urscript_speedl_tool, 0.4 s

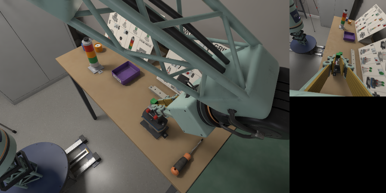R 47 466 304, -38 78 50, 73 -8 68, 17. Base. Camera 687, -1 80 60, 100 1 0

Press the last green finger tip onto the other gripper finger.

speedl(in_tool([-0.016, 0.017, 0.017, -0.04, 0.03, -0.10]), a=5)
rq_move(254)
set_base([0.000, 0.000, 0.000])
